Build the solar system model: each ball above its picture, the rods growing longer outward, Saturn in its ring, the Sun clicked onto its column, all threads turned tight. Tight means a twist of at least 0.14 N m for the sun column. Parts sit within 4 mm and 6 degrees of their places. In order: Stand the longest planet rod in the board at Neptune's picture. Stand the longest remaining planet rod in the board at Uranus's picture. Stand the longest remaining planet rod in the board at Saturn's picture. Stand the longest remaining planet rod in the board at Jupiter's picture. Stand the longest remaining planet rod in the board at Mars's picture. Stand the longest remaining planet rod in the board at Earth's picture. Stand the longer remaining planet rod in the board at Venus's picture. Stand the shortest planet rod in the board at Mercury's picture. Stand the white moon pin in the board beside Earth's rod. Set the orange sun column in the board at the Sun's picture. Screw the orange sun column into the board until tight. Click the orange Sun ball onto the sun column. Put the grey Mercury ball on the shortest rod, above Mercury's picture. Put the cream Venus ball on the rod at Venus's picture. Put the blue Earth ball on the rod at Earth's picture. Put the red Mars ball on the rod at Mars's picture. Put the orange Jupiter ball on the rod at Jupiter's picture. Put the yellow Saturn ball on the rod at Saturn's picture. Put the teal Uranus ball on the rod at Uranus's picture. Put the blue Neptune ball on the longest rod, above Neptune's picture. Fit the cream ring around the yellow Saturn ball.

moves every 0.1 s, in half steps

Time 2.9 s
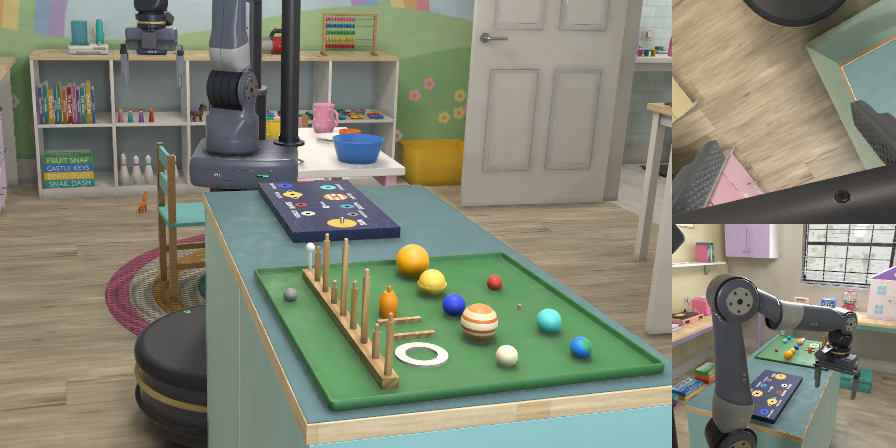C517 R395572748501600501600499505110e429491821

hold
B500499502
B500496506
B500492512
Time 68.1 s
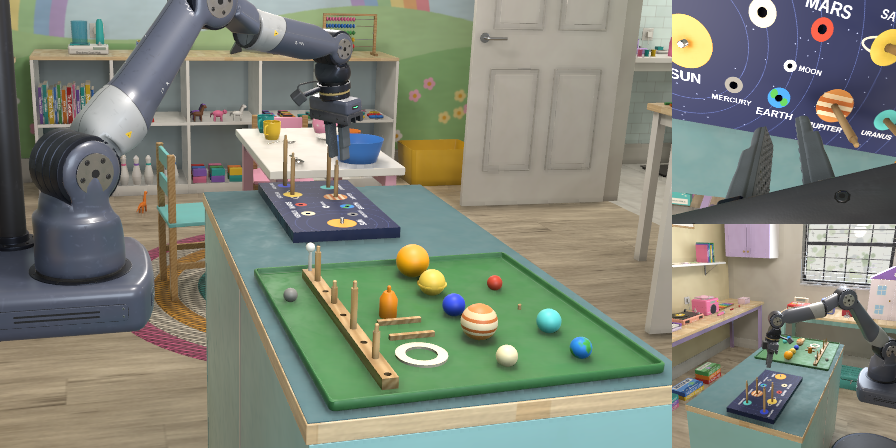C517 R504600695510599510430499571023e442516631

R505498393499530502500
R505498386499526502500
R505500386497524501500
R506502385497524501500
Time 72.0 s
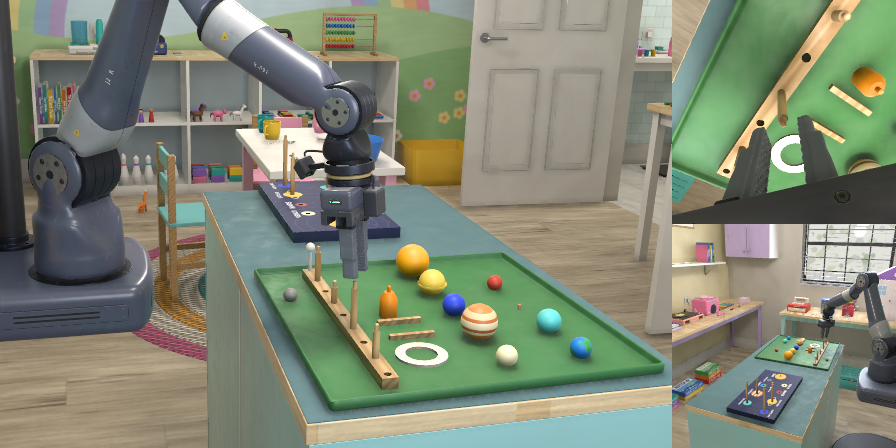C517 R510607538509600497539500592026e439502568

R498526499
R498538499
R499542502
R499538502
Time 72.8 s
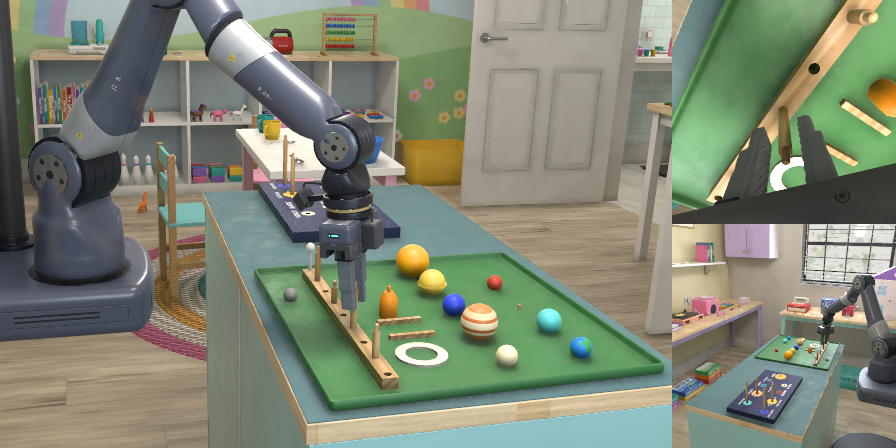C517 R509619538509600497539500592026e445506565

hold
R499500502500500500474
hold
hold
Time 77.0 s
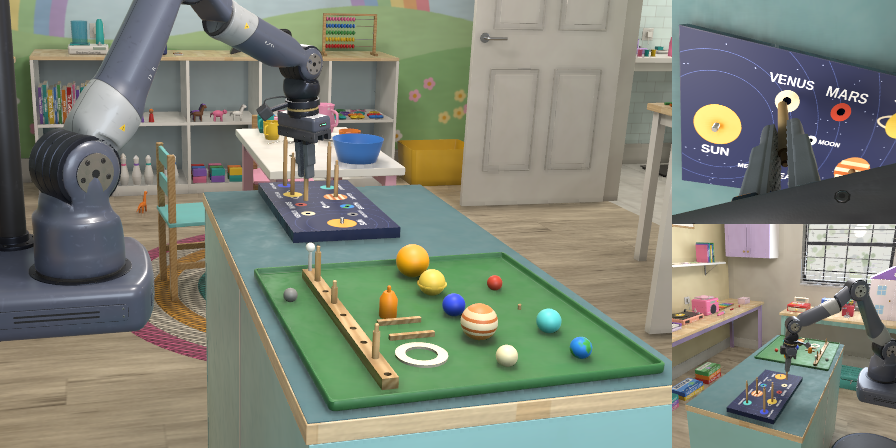C517 R487607683506600506427500569009e433507623

R486508565502470501500
R486510565503480499500
R487516568
R490518553500500500500
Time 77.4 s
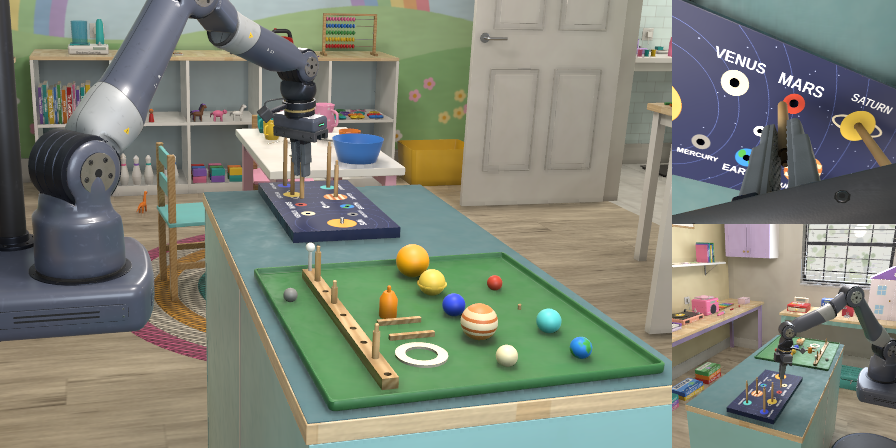C517 R484610696505600507420500560009e435513632

R494518527
R498510511
hold
hold
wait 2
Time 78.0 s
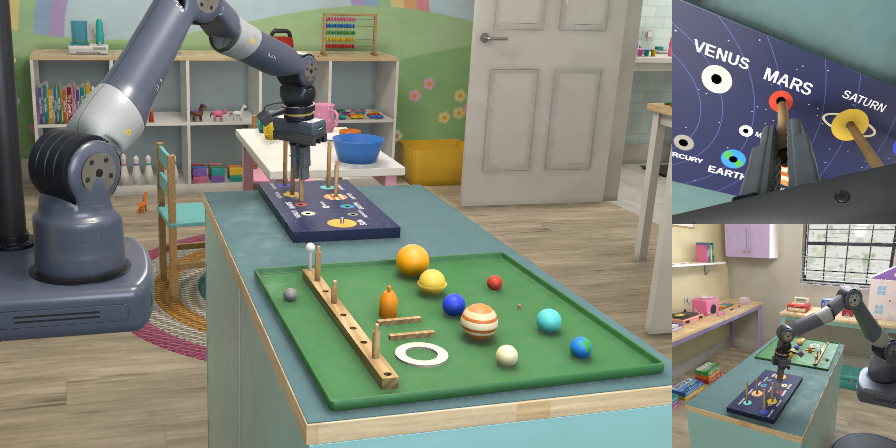C517 R484613700505600507420500560009e436516635

hold
R499498494
hold
hold
R499498497
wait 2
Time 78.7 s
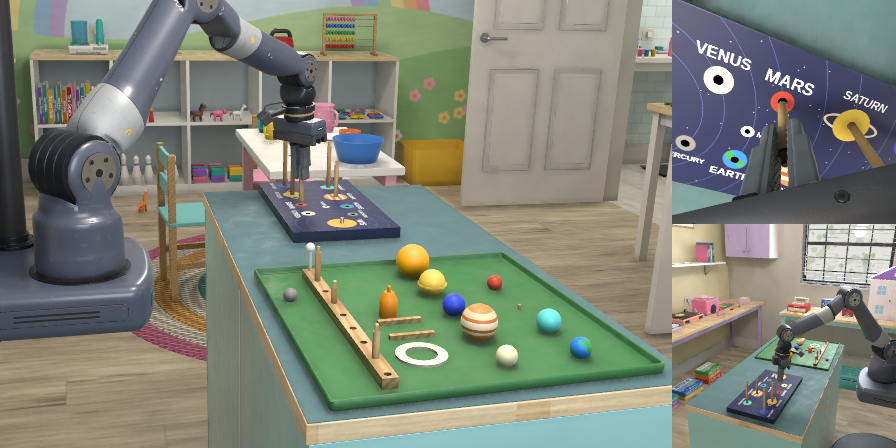C517 R484613700505600507420500560009e436516635

R499502497
R498506499
R498510499
R499508497
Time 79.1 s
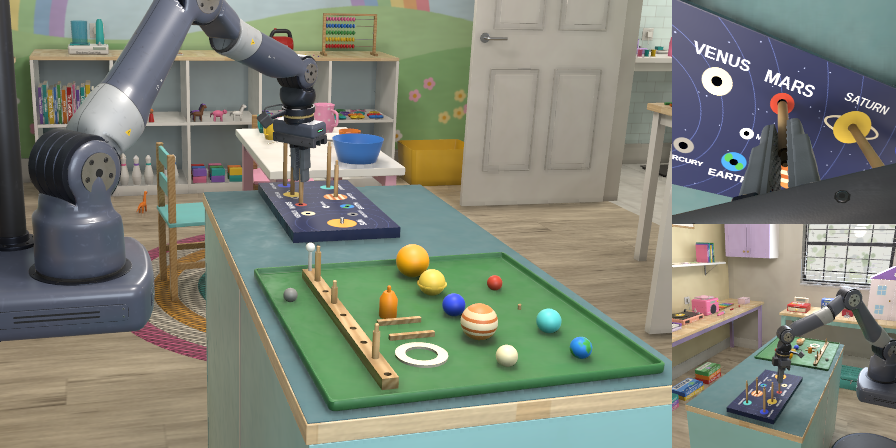C517 R484614700505600507420500560009e436516636

R499508497
R499506497
R498508499
R498508499
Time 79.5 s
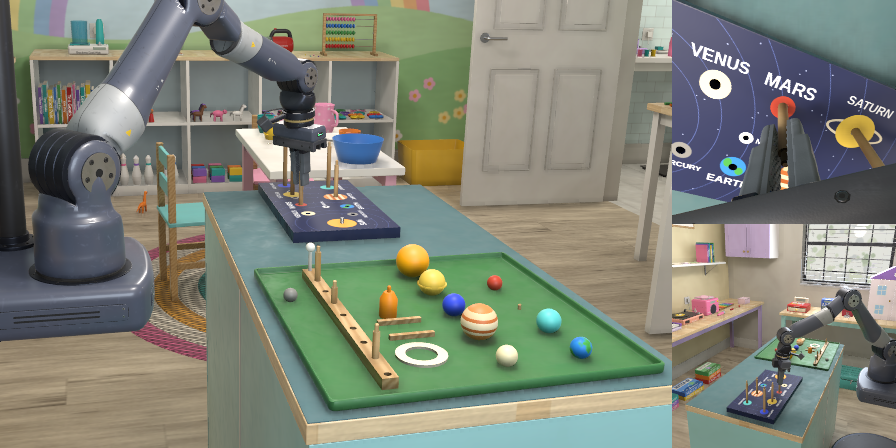C517 R484616700505600507420500560009e436517636

R499508497
R499506497
R499506497
R498506499
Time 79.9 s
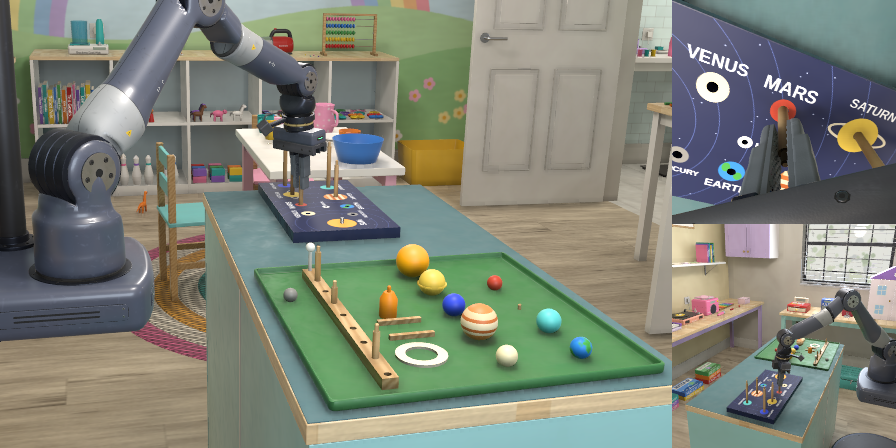C517 R484618700505600507420500560009e437518637

hold
hold
hold
R501498498500500500514
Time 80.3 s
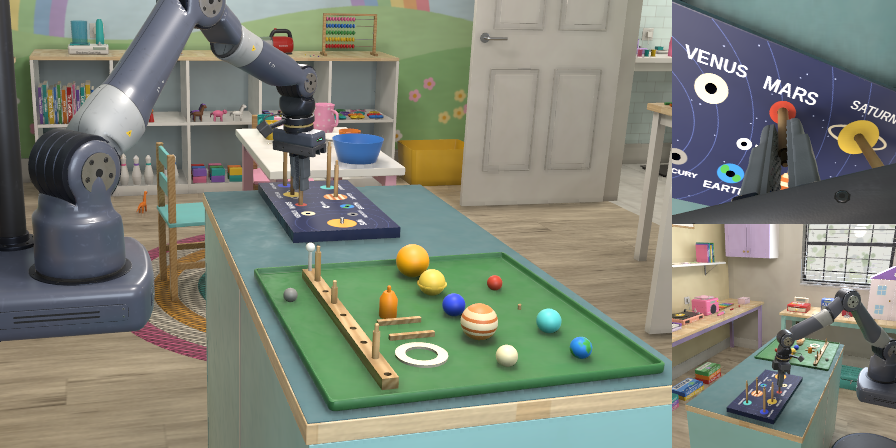C517 R484618700505600507420500560009e437518637

hold
hold
hold
hold
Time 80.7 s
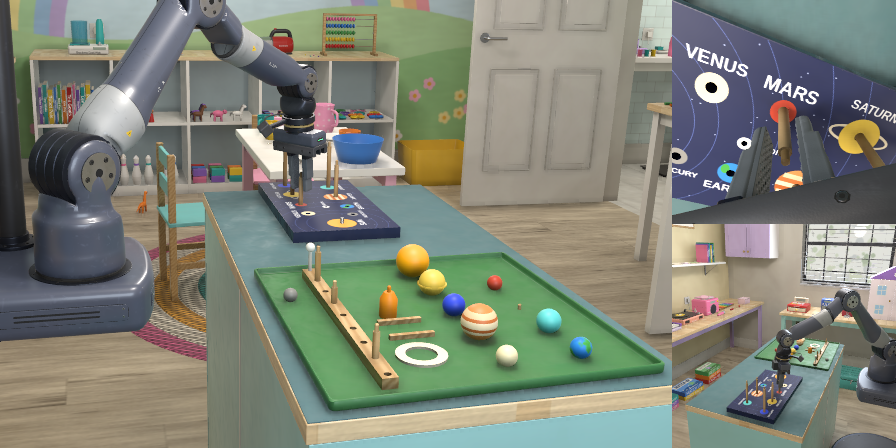C517 R484618700505600507420500560023e437518637

R499488497
R499478497
R498464499
R499456494
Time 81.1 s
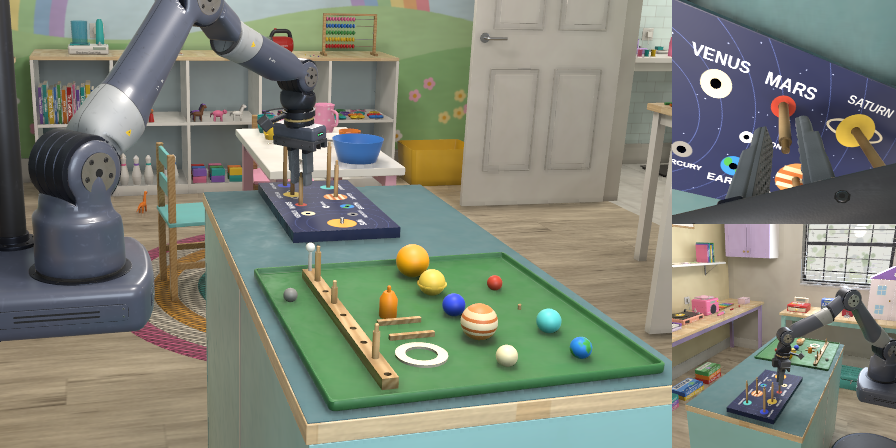C517 R484614700505600507420500560023e436516636

R501450477
R504452453
R506462428500504500500
R509476413500510500500
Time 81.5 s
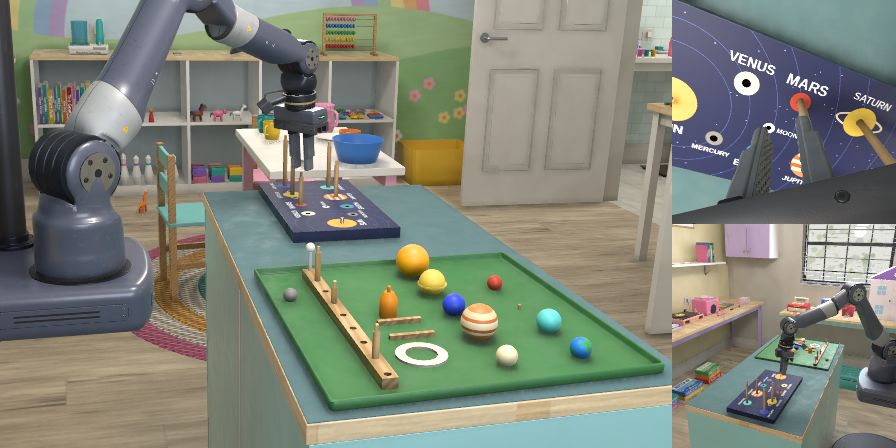C517 R485605691505600507421500561023e433510628

R508488414500522500500
R508494417500532500500
R511498409500532500500
R513500396500530500500
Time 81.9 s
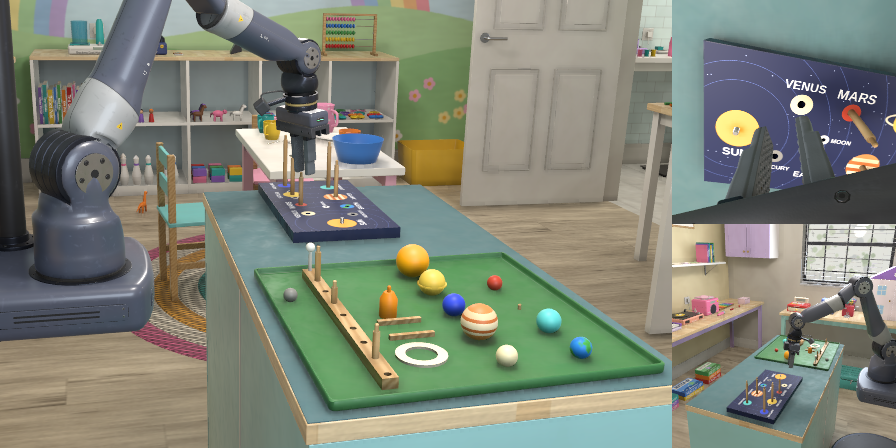C517 R487603672506600506434499575023e430503617

R511500391500528500500
R513502389500526500500
R513502389498526499500
R511502391498524499503
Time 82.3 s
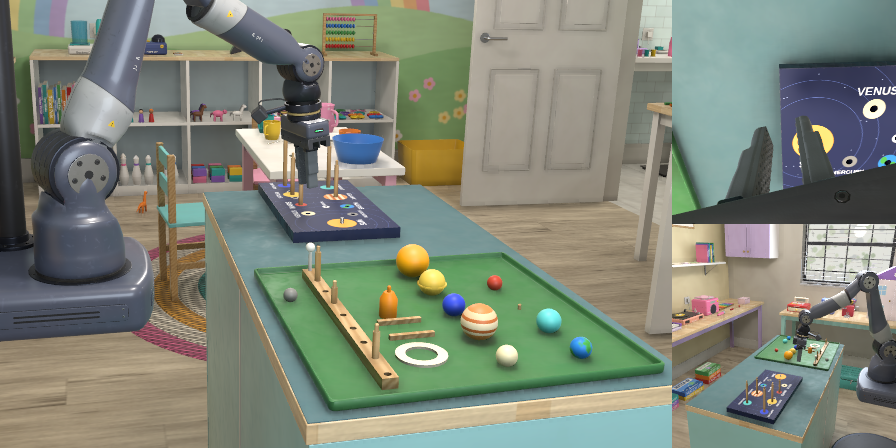C517 R489604648508600505451499587023e427498605

R513502389500524500500
R514504390500526500500
R513504392497526501500
R511502391497526501500
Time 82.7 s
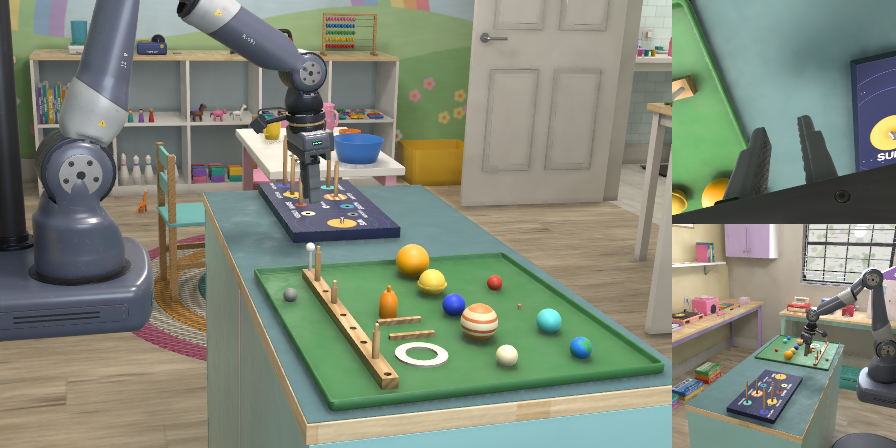C517 R491605624508600503469499595026e425495596

R511502391498526499500
R510504392500526500500
R510504404500530500500
R510504416498532499500
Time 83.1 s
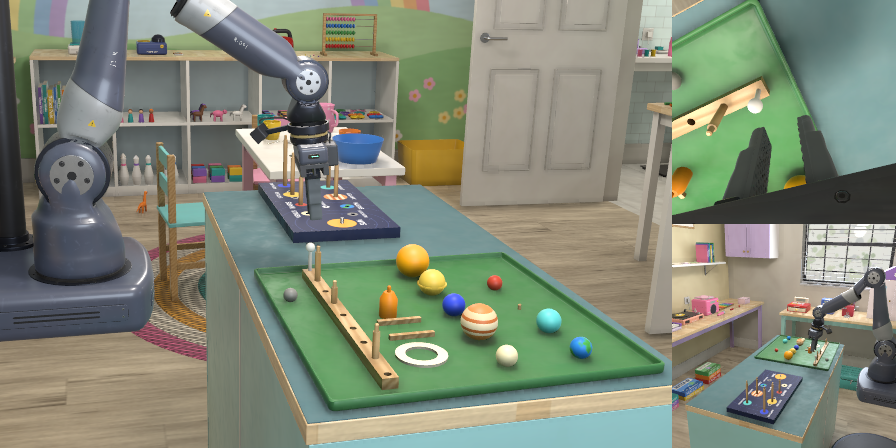C517 R493606602509600502489499599026e423494589

R511508421498522499500
R509512424497510501500
R505516444
R504518469
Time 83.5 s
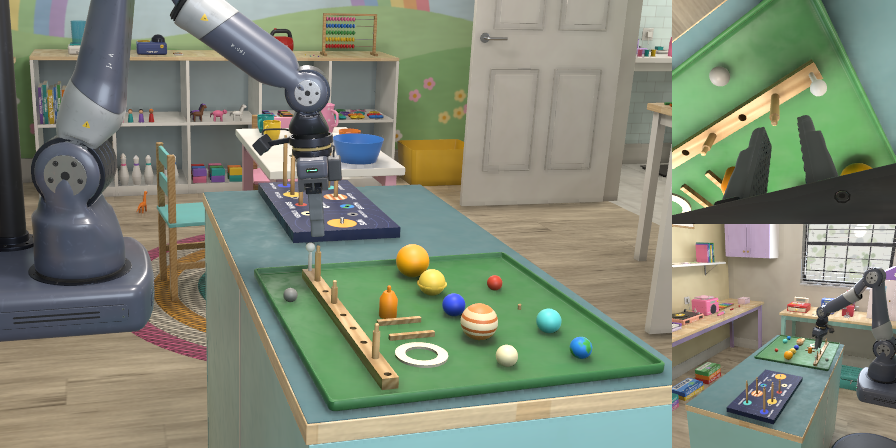C517 R495608587509600500499500600026e426495585

R502512487500500500500
R501504496
hold
hold
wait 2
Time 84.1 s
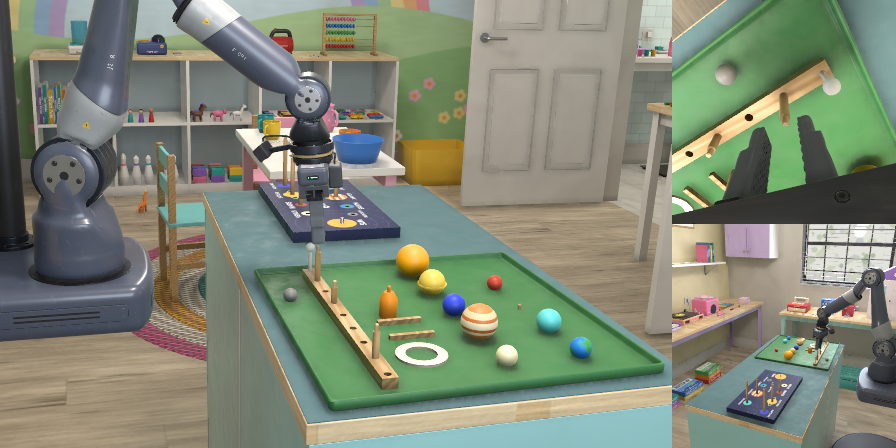C517 R495610585509600500499500600026e427495585

R499500502
hold
hold
hold
R499512502
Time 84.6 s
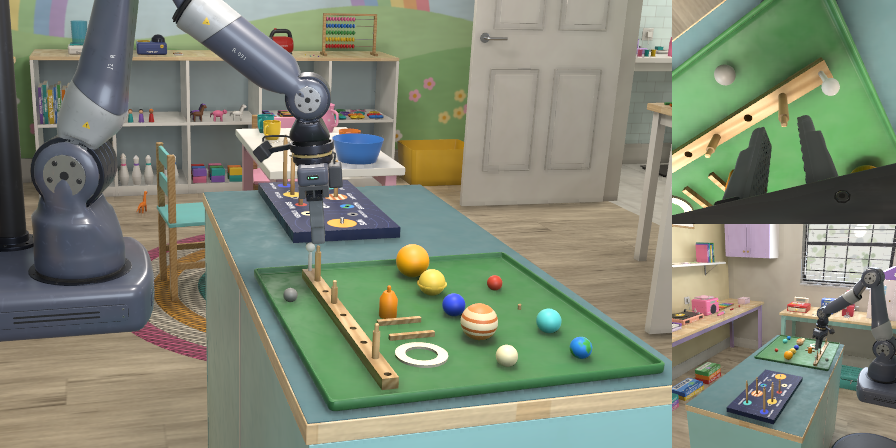C517 R495610586509600500499500600026e427495585

R499528502
R500538500
R498542499
R498536499
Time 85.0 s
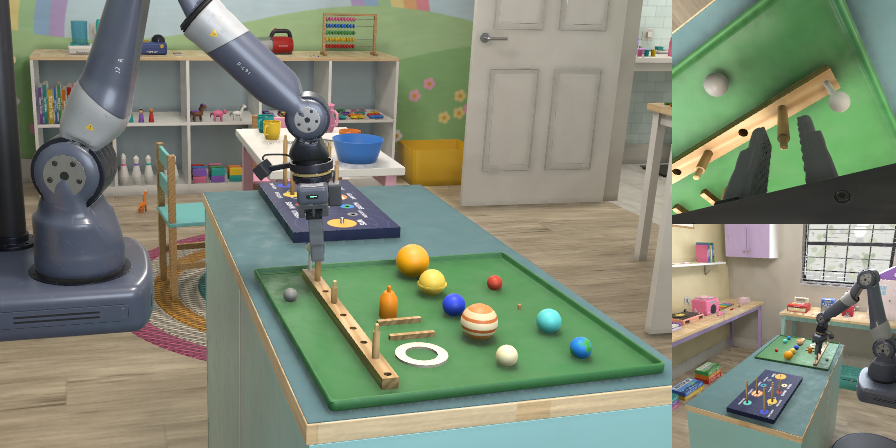C517 R495619586509600500499500600026e432497585

R498526499
R500516500
R500510500
hold
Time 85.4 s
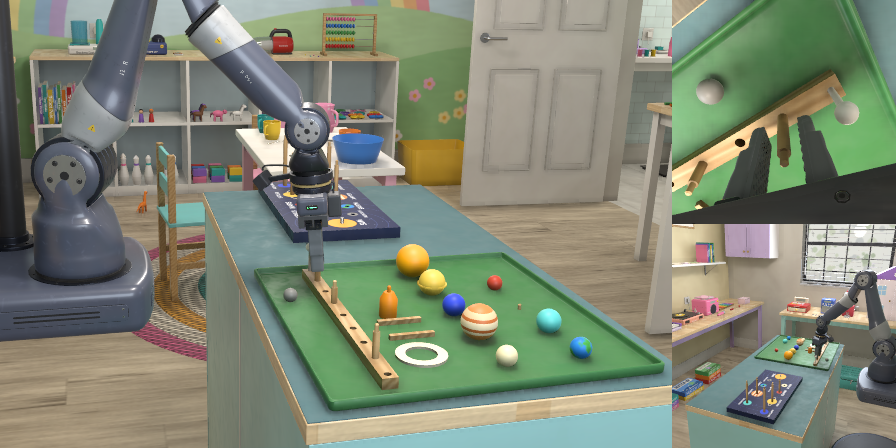C517 R495622586509600500499500600026e436499585

hold
R498498499500500500474
hold
hold
R500500500
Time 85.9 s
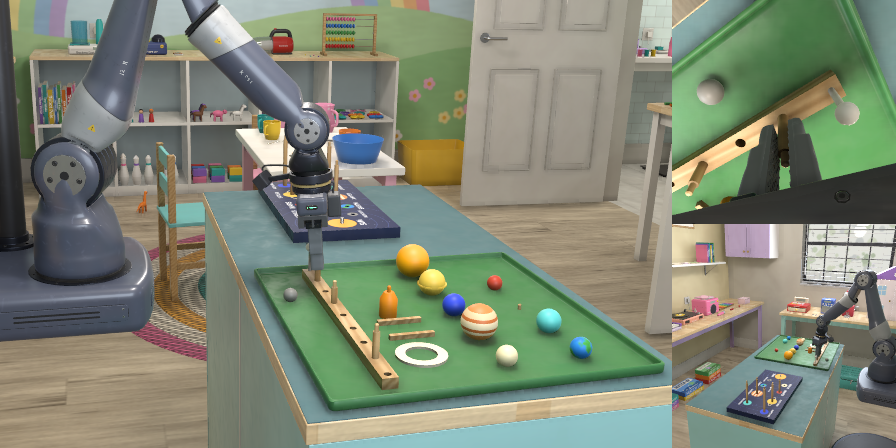C517 R495622586509600500499500600010e436499585

hold
hold
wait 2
R500490500
R500478500
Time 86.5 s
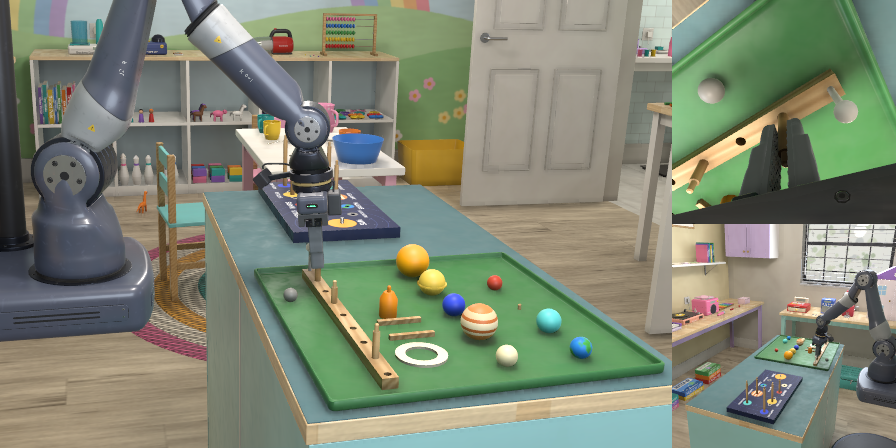C517 R495621586509600500499500600009e435499585

R500466500
R499456502
R500442512
R502434530
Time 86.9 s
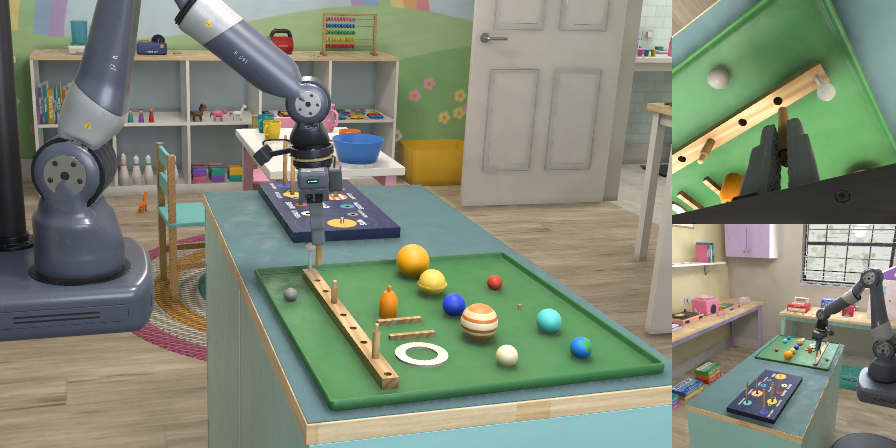C517 R495610588509600500499500600009e428496586

R506440561
R508452586500498500500
R509470596500488500500
R510484595503478499500
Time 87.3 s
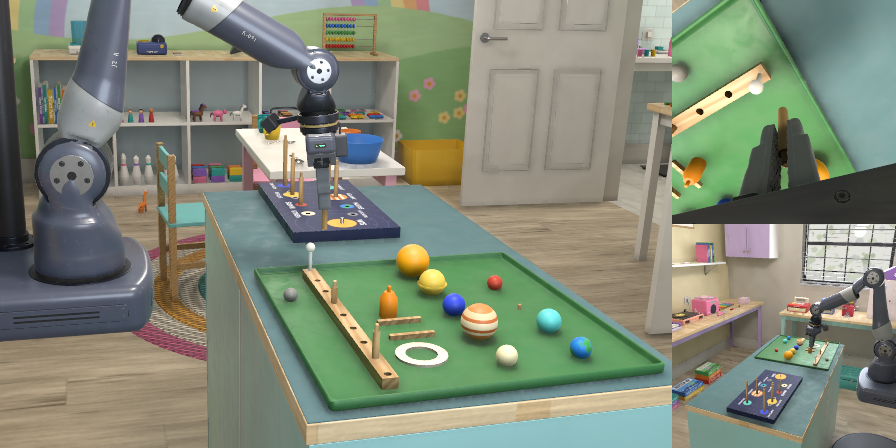C517 R498601606509600500493501600009e424495590

R511492598503472499500
R511498600502468501500
R510502606500468500500
R510504606500472500500
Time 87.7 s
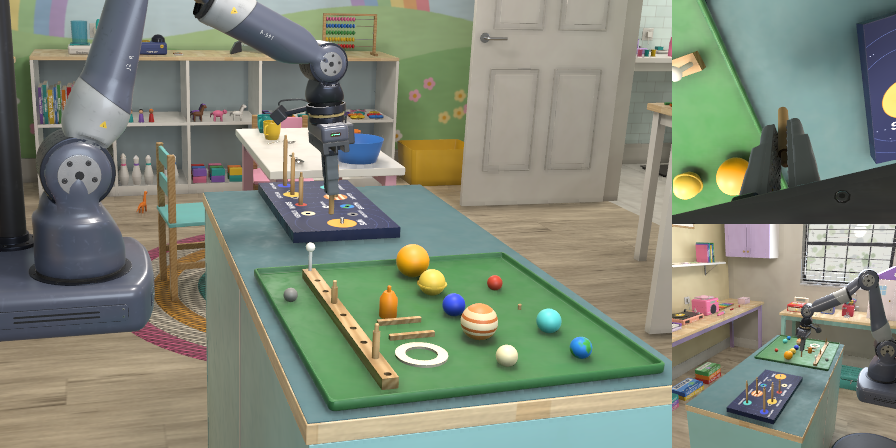C517 R500601629508600502471501596009e429497597

R510506609502474501500
R511508607502476501500
R511508607503478499500
R511508607501478498500
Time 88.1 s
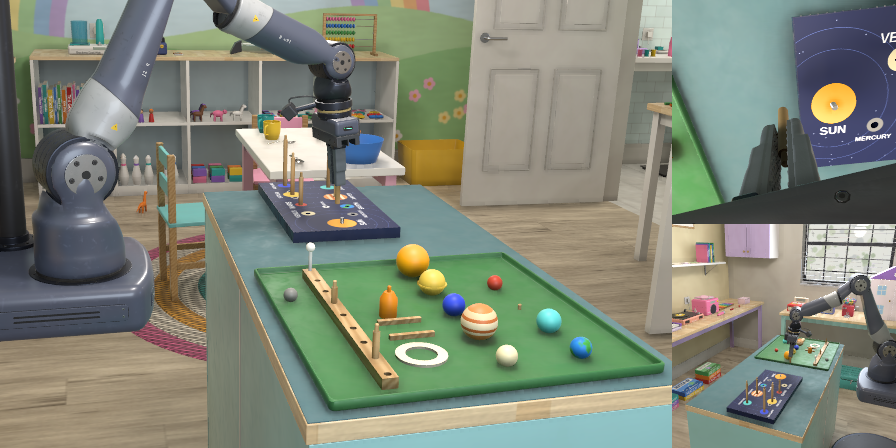C517 R503603652507600504455500589009e436502608

R510510606500478500500
R510510606502478501500
R511510605503474499500
R509510604501472498500
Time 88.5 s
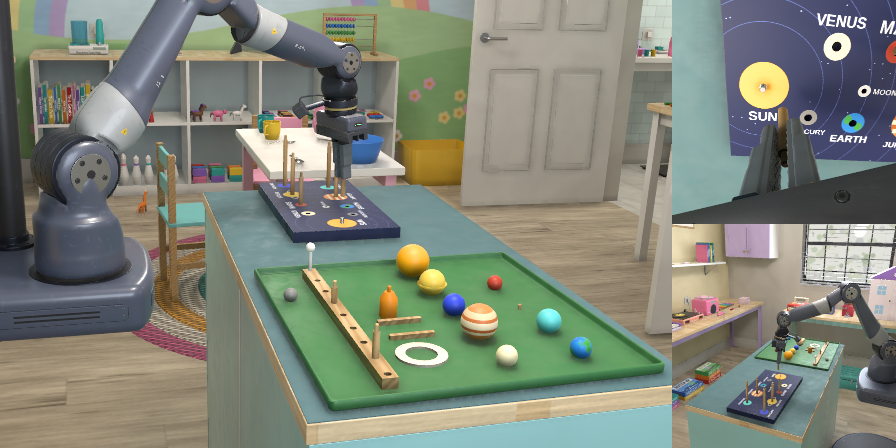C517 R506605676507600505439500579009e442511621

R509512596500472500500
R509518589502476501500
R507526581503486499500
R506532571
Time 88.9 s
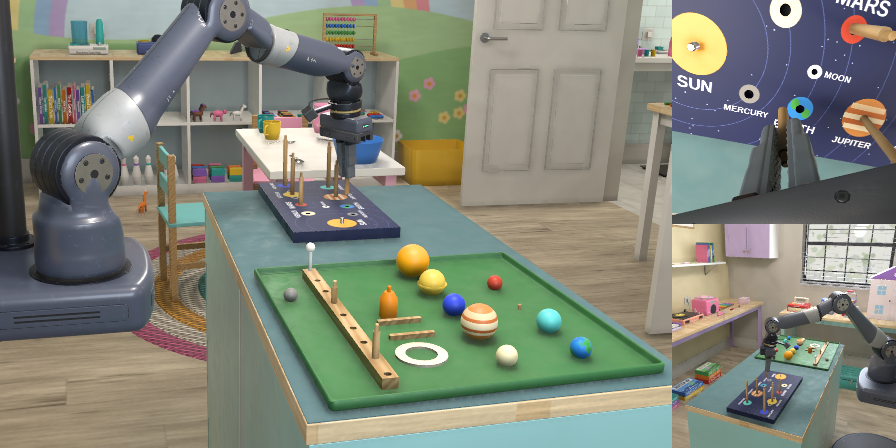C517 R508610695506600506428500570009e448523634

R504534545
R502530518
R499516504
hold
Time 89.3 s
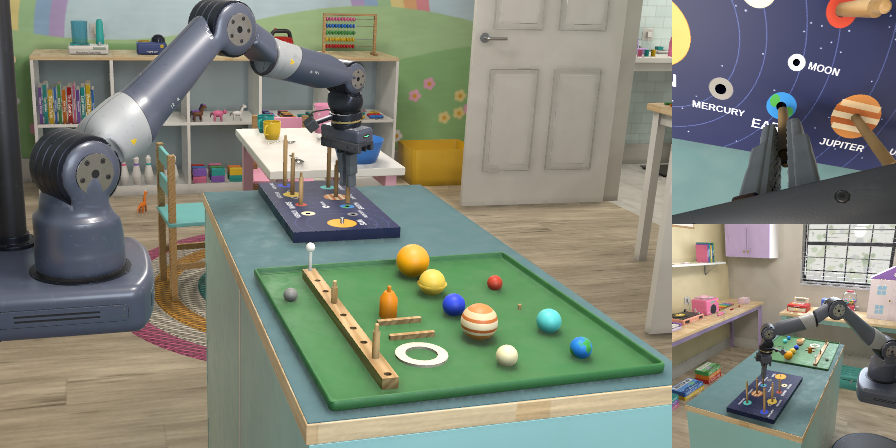C517 R509616700506600506428500570009e450529639

hold
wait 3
R499496494
hold
hold
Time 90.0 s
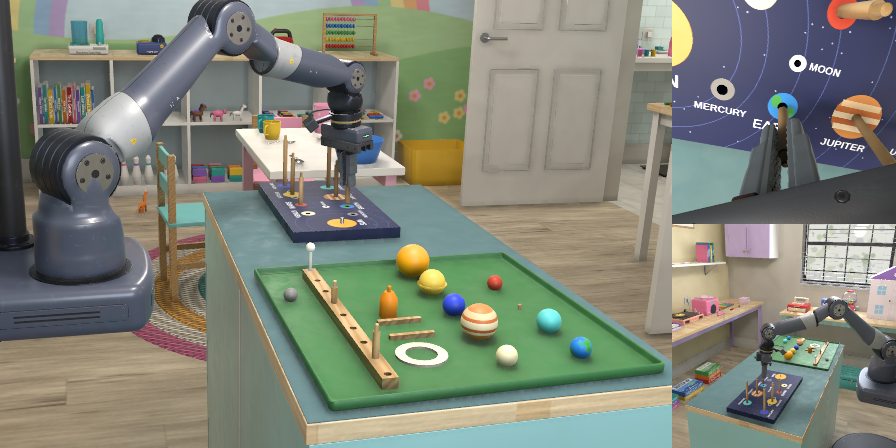C517 R509615699506600506428500570009e450529638

hold
hold
R499504497
R499508497
R499508497
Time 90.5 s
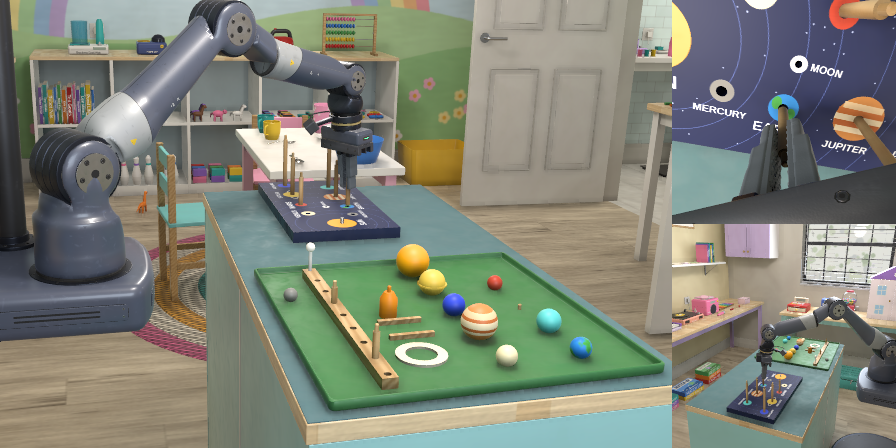C517 R509617699506600506428500570009e450529638

R498506499
R498508499
R498508499
R499508497
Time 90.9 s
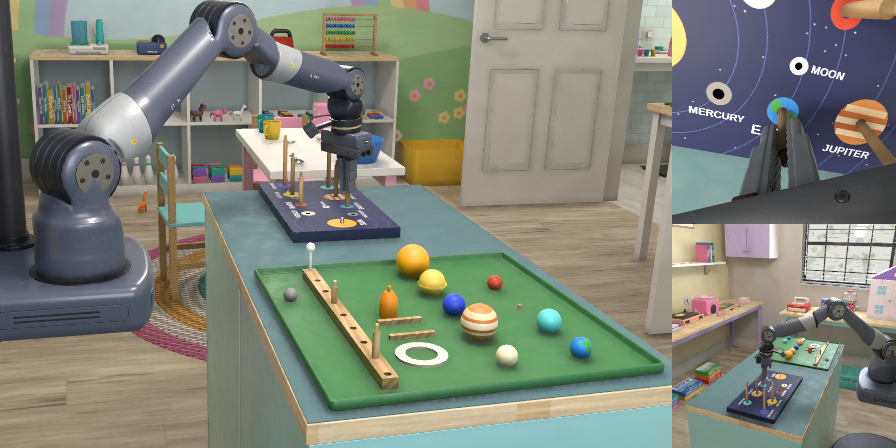C517 R509619699506600506428500570009e450530639

R499508497
R499508497
R499506497
R499506497
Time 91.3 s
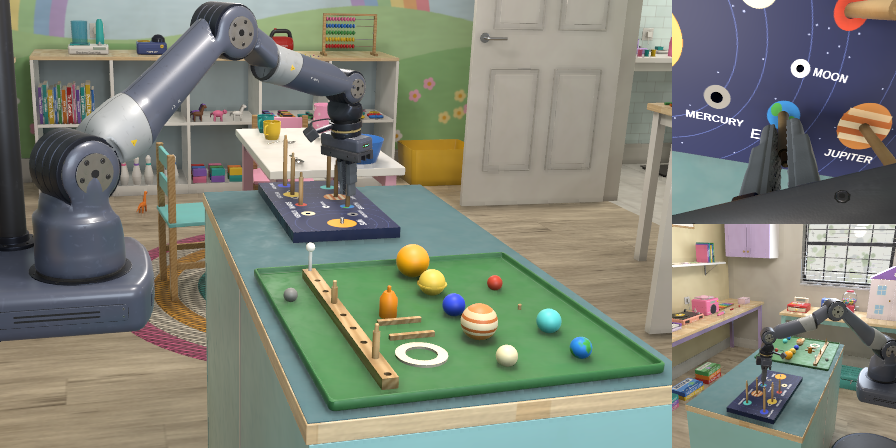C517 R509621699506600506428500570009e451531639

R498506499
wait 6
R498500499
hold
hold
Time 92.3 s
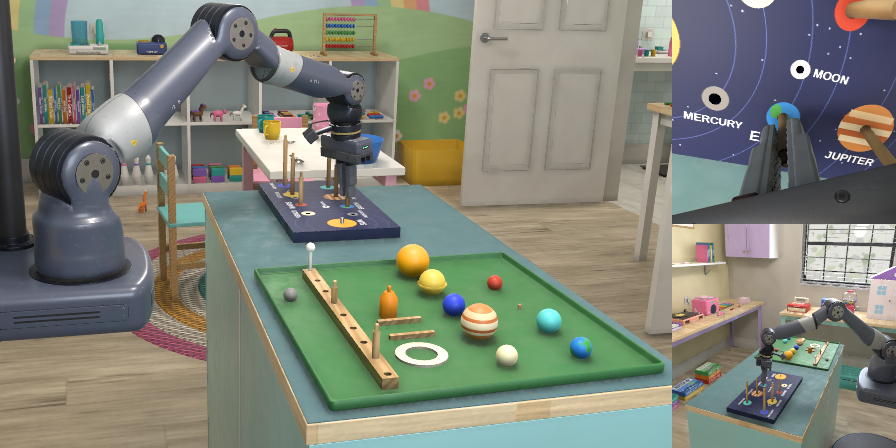C517 R509621699506600506428500570009e451531639

R498500499500500500514
hold
hold
hold
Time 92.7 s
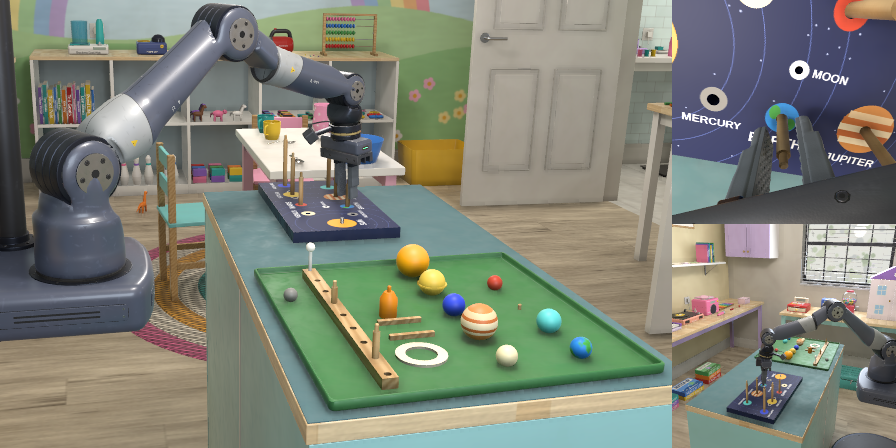C517 R509622700506600506428500570023e451532640

R499492497
R499482497
R499470497
R499460497
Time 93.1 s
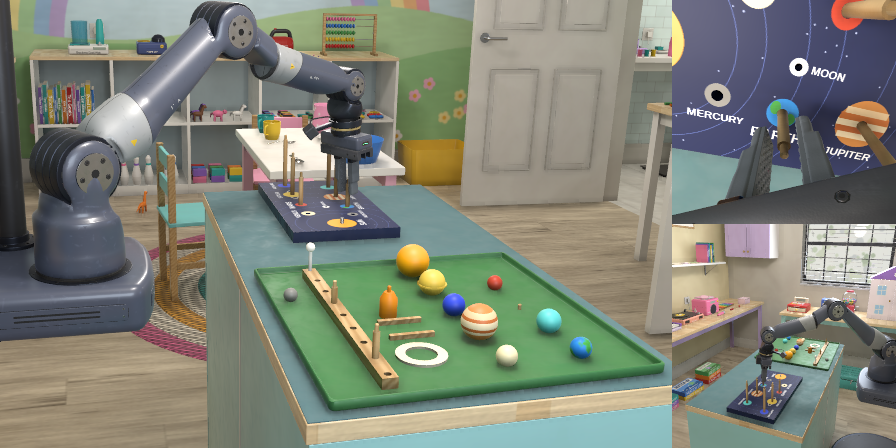C517 R509618699506600506428500570023e450530639

R500454486
R501448465
R503450437
R503464411500504500500
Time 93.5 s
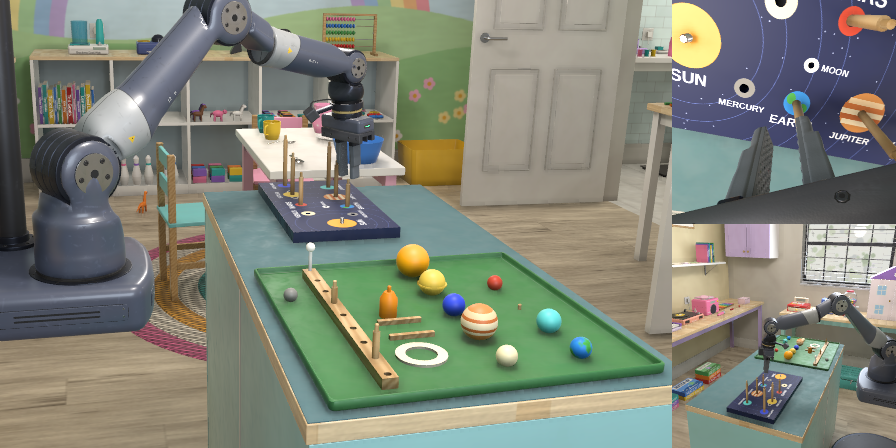C517 R509608693506600506428500570023e448523633

R506478403500512500500
R503488414500524500500
R504492417500532500500
R506494403500532500500
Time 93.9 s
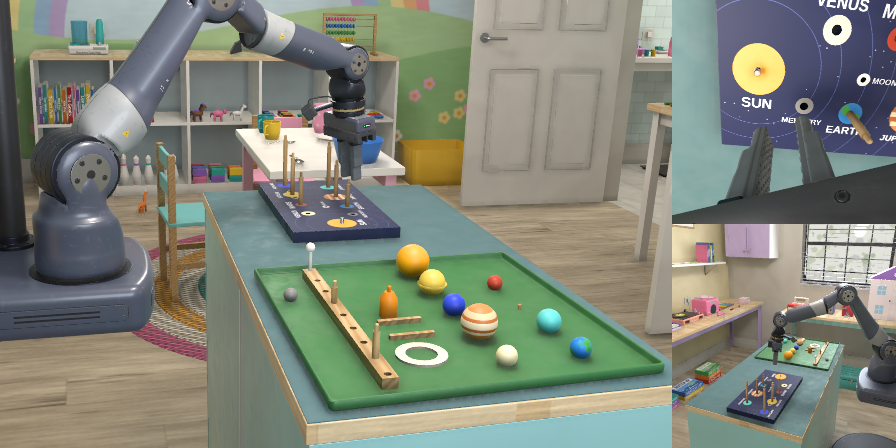C517 R510605673507600506440500580023e445513622

R506496392500528500500
R505498389500524500500
R505498389499522502500
R505498389499524502500
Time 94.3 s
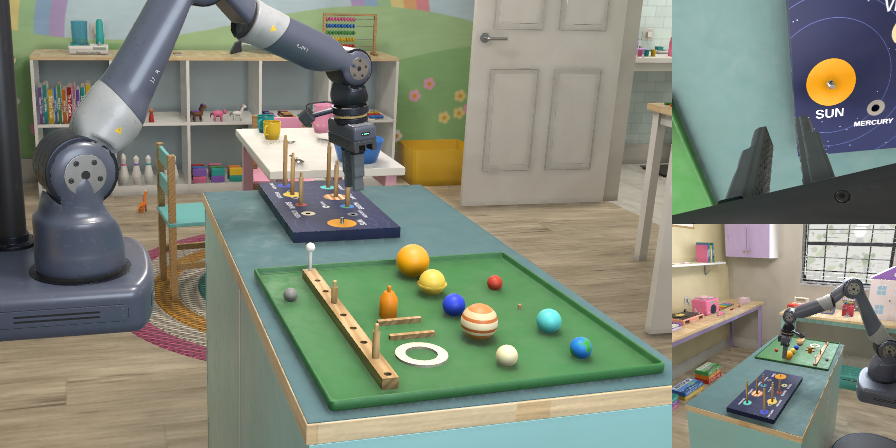C517 R511605650507600504457499590023e442506610

R506498387498524499500
R505498386498522499500
R506498387500522500500
R505498389500522500500
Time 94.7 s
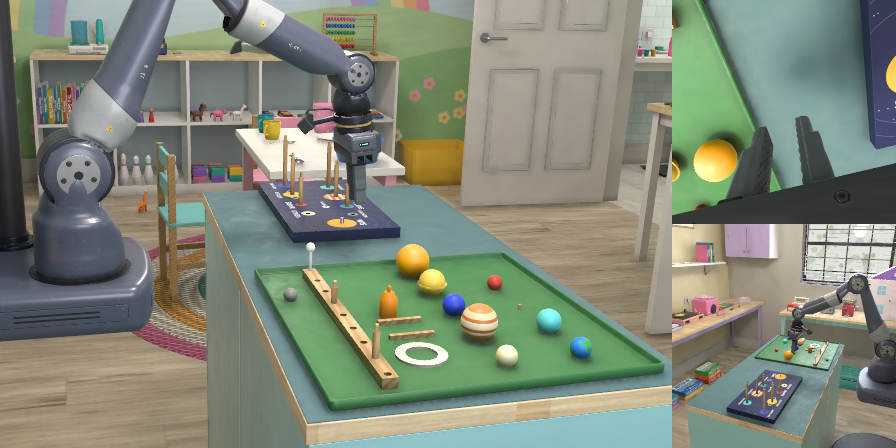C517 R512605626508600503473499596023e440502600

R505498389498524499500
R504498391498524499500
R504498391500522500503
R506498387500522500500
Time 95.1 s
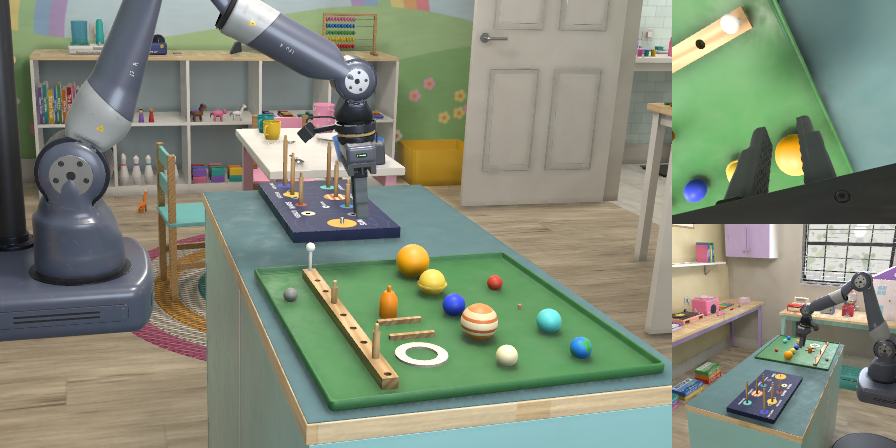C517 R513605602509600502490499600026e438500591

R506498387497522501500
R505498389497522501500
R505500389500524500500
R504500391500524500500
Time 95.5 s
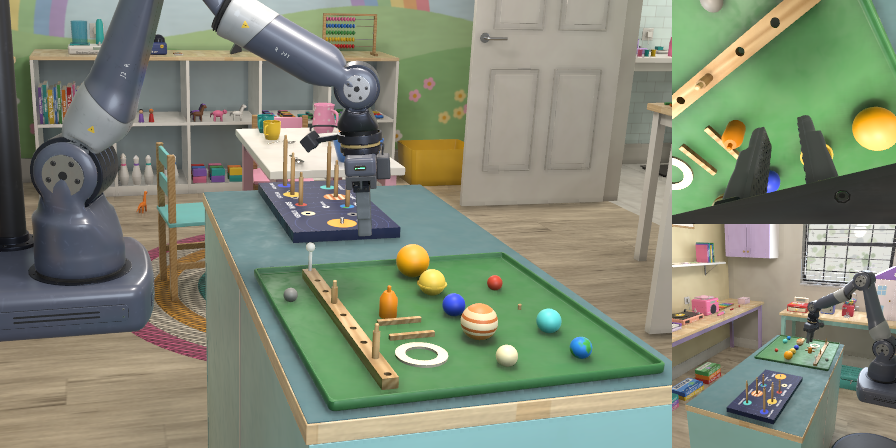C517 R514605578509600500508499600026e438500582

R505498389498522499500
R504498391498522499500
R504498391498524499500
R504498391498524499500
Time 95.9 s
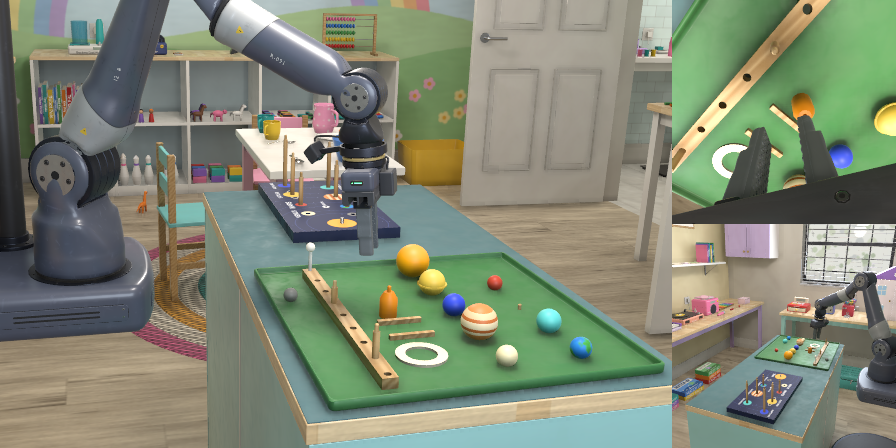C517 R515605557509600499523499597026e440502574

R504500395500526500500
R504502402500530500500
R504504410497530501500
R503506414497526501500
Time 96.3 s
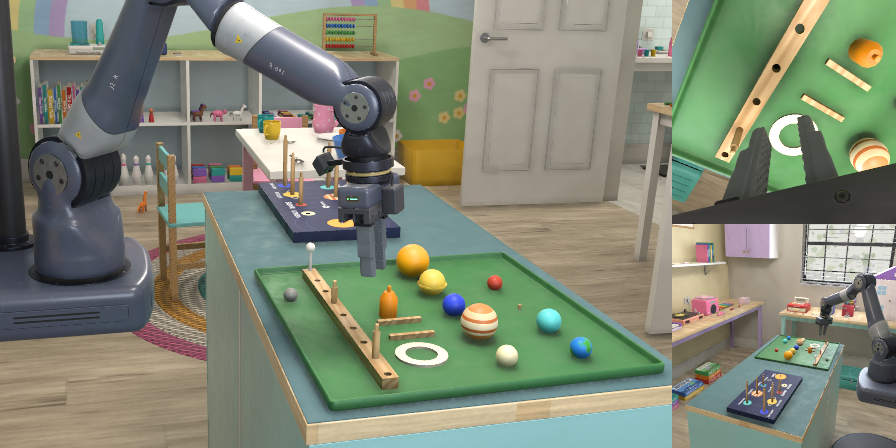C517 R516605532508600496545500589026e444506565

R503514418500516500500
R503524418
R503530437
R500532467498500499500
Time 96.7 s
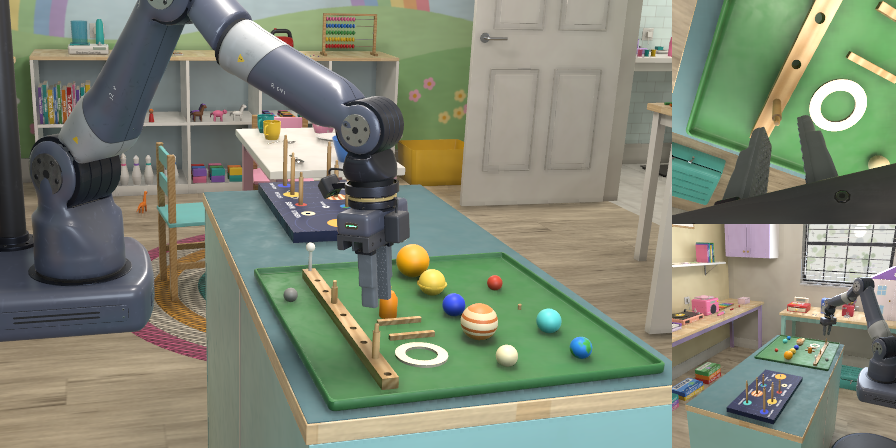C517 R516610515508600496551499586026e448511556

R500524488
hold
hold
hold
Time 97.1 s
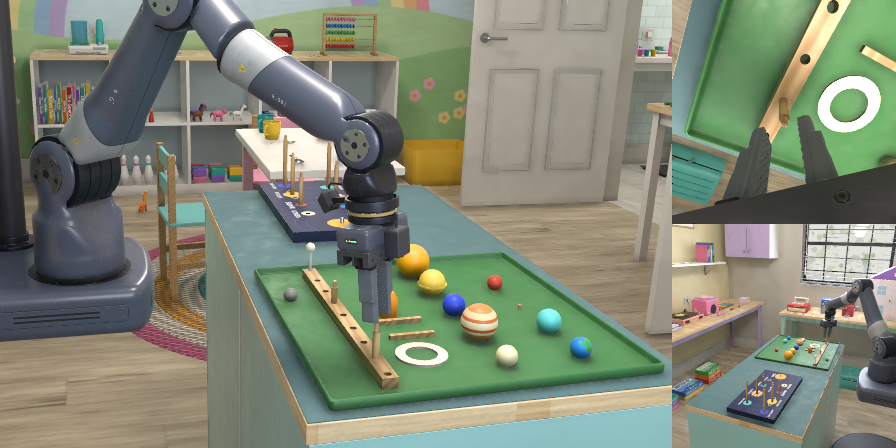C517 R517613514508600495551500586026e449513554

hold
hold
R499498502
hold
hold
R499500502
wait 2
R500512500
R500526500
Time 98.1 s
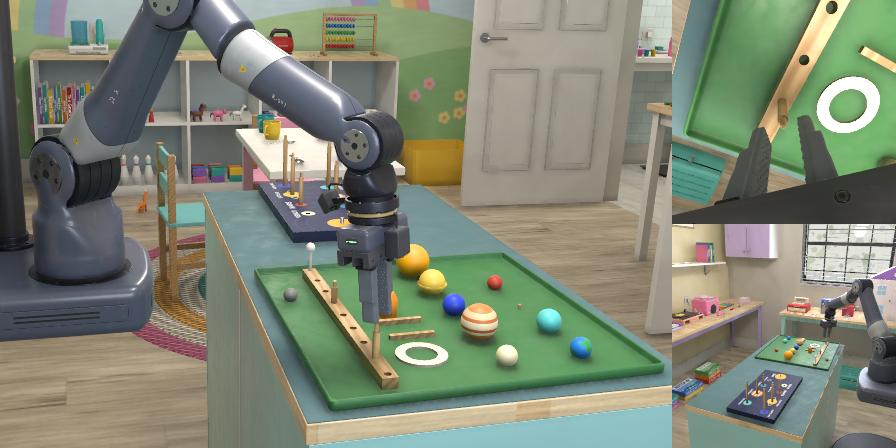C517 R517614514508600495551500586026e450513554

R499538502
R499540502
R499536502
R497526501
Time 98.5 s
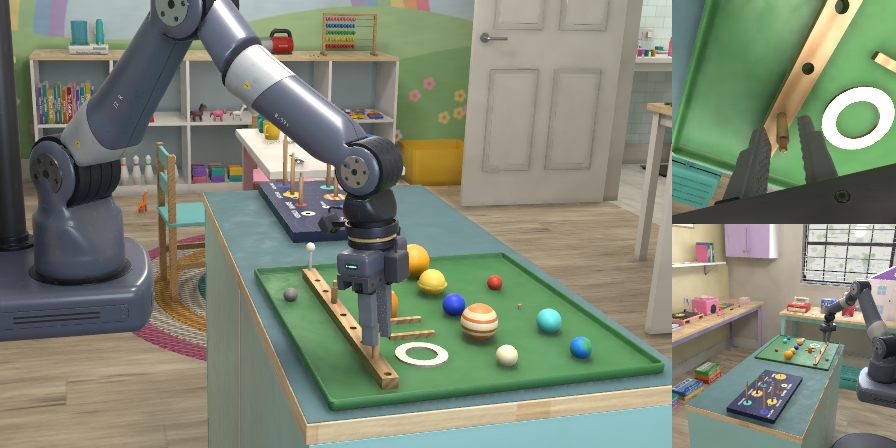C517 R517622514508600495551500586026e453516553

R497516501
R500508500
hold
hold
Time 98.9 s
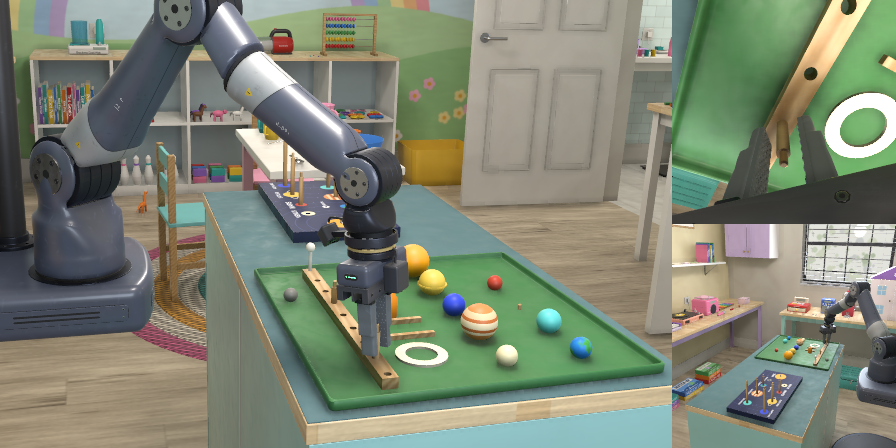C517 R517625514508600495551500586026e453517552

R497498501500500500474
hold
hold
hold
